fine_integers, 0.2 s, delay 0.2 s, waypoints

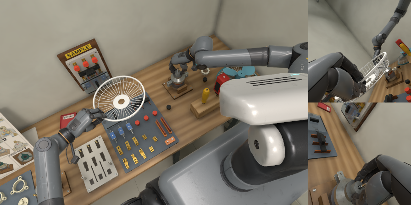R 575 -225 137, 0 0 -100, 82 57 0, 22, tips 16 28 123, 25 67 125, 6 65 124, -13 40 59. L 491 209 230, 24 -64 -73, -25 68 -69, 0, tips 17 -42 123, 24 -54 124, 6 -51 124, -14 -43 57. Base. Camera 58 140 928, 47 -18 -87, -50 -86 -9
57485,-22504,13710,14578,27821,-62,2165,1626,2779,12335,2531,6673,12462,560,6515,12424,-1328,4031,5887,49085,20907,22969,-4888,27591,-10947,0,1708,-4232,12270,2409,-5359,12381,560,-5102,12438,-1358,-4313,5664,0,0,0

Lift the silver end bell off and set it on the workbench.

57496,-22486,18424,14730,27713,-99,782,1814,4184,11981,2433,5939,12289,560,5834,12220,-1326,4127,5732,49004,20999,23038,-4854,27699,-10905,57,2652,-8829,9071,2111,-2181,10200,560,-2397,10336,-1350,-4322,5666,10,0,-9
